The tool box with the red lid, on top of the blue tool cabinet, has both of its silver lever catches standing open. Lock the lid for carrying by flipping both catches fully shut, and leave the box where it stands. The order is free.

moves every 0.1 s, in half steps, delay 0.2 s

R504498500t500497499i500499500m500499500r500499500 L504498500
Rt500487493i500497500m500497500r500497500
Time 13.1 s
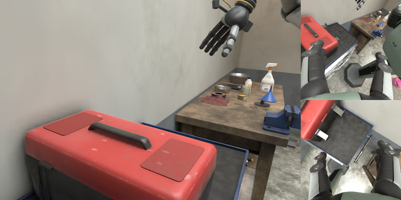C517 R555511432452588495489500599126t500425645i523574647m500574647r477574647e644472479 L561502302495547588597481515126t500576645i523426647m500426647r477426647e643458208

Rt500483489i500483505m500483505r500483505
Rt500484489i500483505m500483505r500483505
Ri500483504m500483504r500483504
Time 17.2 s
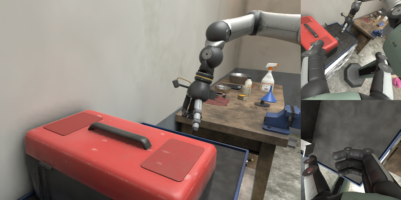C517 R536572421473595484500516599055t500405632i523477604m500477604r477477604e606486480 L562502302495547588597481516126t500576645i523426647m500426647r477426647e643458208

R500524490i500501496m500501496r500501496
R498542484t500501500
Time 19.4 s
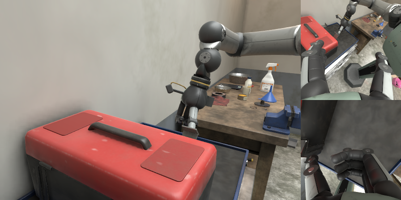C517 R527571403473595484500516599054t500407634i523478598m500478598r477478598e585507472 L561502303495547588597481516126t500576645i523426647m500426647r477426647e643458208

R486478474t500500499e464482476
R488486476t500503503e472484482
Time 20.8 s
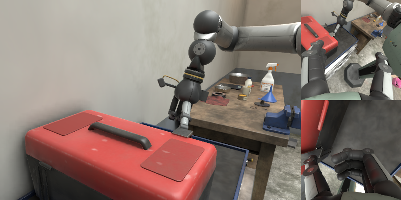C517 R521569399473595484500516599055t500406633i523478598m500478598r477478598e581501469 L561502302495547588597481516126t500576645i523426647m500426647r477426647e643458208

R461546568500506502500
R455550570500508504500
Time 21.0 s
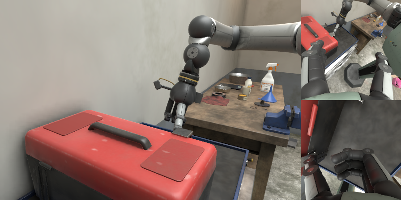C517 R517572406473595485502516599055t500406633i523478598m500478598r477478598e584502471 L562502302495547588597481516126t500576645i523426647m500426647r477426647e643458208

R451552571500512506500
R447554565500514506500
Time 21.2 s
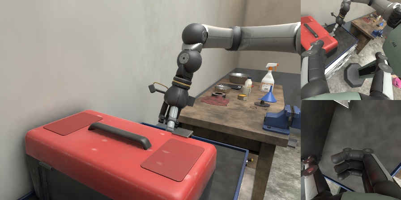C517 R513578414472595486504516599055t500406633i523478598m500478598r477478598e586502472 L562502303495547588597481516126t500576645i523426647m500426647r477426647e643458208

R445554557500514506500
R442548543500512504500
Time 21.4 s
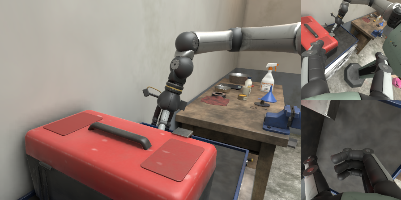C517 R505586424469594488510516598055t500406633i523478598m500478598r477478598e586504473 L561502303495547588597481516126t500576645i523426647m500426647r477426647e643458208

R442540529500510504500
R444528515
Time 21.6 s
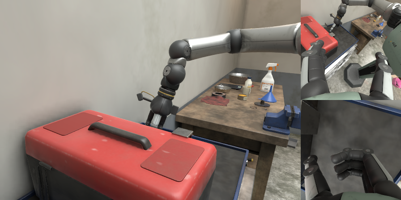C517 R500590429467594489513516598055t500406633i523478598m500478598r477478598e584506471 L561502303495547588597481516126t500576645i523426647m500426647r477426647e643458208

R450514509
R460498504
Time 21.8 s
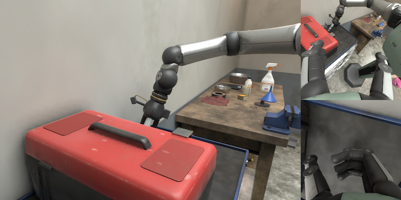C517 R494594432466594490516516597055t500406633i523478598m500478598r477478598e580508469 L561502303495547588597481516126t500576645i523426647m500426647r477426647e643458208

R474484504
R488472504
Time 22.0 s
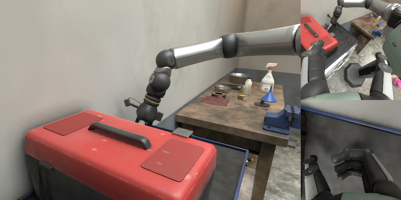C517 R488596433466594490516516597055t500406633i523478598m500478598r477478598e577509466 L561502303495547588597481516126t500576645i523426647m500426647r477426647e643458208

R500464504
R504456506
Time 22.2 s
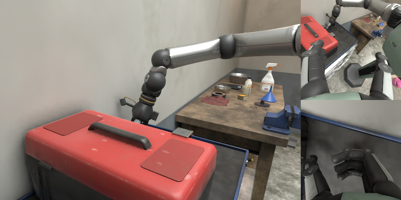C517 R486593434466594491516516597055t500406634i523478598m500478598r477478598e577509466 L561502303495547588597481516126t500576645i523426647m500426647r477426647e643458208

R504450506t500499499
R504446502t500498498
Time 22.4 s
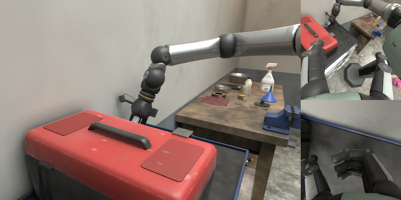C517 R486589435465593491516516597055t500406634i523478598m500478598r477478598e577507466 L561502303495547588597481516126t500576645i523426647m500426647r477426647e643458208

R504446498
R500446492
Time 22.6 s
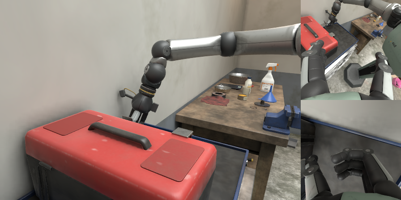C517 R486583435465593491516516597054t500406634i523478598m500478598r477478598e578506467 L561502303495547588597481516126t500576645i523426647m500426647r477426647e643458208

R496448486t500498498
R492452478e478486484
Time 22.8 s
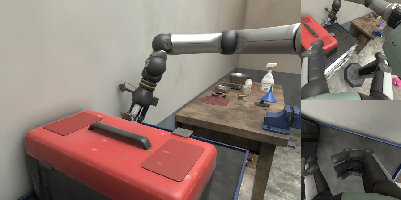C517 R486579435465593491516516597055t500406633i523478598m500478598r477478598e578504467 L561502303495547588597481516126t500576645i523426647m500426647r477426647e643458208

R488456472t500499500
R484462468t500500501
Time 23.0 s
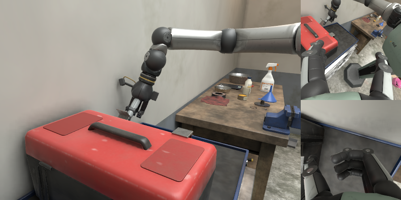C517 R485573432466593490516516597055t500406632i523478598m500478598r477478598e576503466 L561502303495547588597481516126t500576645i523426647m500426647r477426647e643458208

R482468464t500502503
R486476468t500505504
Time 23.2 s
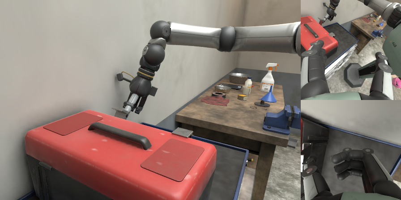C517 R482569429466593490516516597056t500405632i523478598m500478598r477478598e573502464 L561502303495547588597481516126t500576645i523426647m500426647r477426647e643458208

R490484474t500505503
R496492486t500502501
